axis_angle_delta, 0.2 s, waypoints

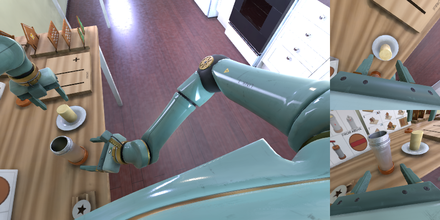R 343 150 62, 43 82 -38, 89 -46 1, 82. L 550 221 128, 0 0 -100, 16 -99 0, 64. Base. Camera 103 -25 589, 49 -20 -85, -37 -93 0

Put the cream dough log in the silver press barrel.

right position: 0.1 0.1 -0.1
left position: 0.0 0.0 -0.2; rotation: 0.07 -0.77 -0.64 0.1
base: 0.0 0.0 -0.1
